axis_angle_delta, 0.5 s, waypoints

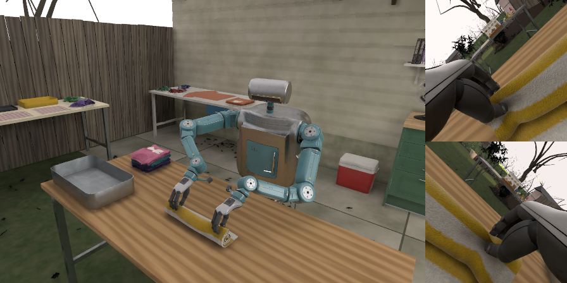R 671 -117 859, 33 1 -94, 94 4 33, 9, tips 17 37 123, 21 60 125, 4 62 125. L 671 124 859, 34 -1 -94, -94 2 -34, 12, tips 15 -34 123, 21 -61 124, 4 -62 124. Base. Camera 1403 690 1576, -72 -60 -34, -64 76 2

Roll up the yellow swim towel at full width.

right position: -3.2 0.0 0.0; rotation: 0.07 -1.00 0.01 9.5; gripper: 0.1; thumb: 0.0 0.8 -0.3; index: -0.1 -0.6 -0.2; middle: 0.0 -0.5 -0.2
left position: -3.3 0.0 0.0; rotation: -0.02 -1.00 -0.01 9.4; gripper: 0.1; thumb: 0.0 -0.9 -0.3; index: 0.0 0.7 -0.2; middle: 0.0 0.1 -0.1
base: 0.0 0.0 0.0
